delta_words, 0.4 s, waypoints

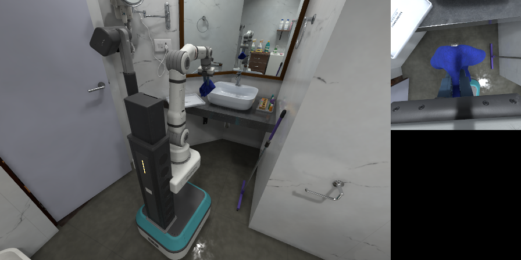R 95 388 1200, 10 97 22, 91 0 -41, 11. Base. Camera 1434, 2 56 83, 100 -3 0

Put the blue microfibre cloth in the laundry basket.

R left 1 tipaway 0 close 5 B419503459
